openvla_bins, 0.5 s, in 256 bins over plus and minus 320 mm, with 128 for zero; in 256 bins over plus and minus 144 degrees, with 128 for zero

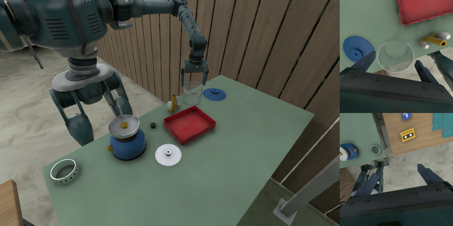R -552 -60 250, 0 76 65, -76 42 -50, 110. L 125 -157 878, 0 77 64, -99 7 -9, 108. Base. Camera 570, 0 -76 -65

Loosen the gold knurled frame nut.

128 128 128 128 128 128 255 98 137 97 120 129 127 106 128 128 128
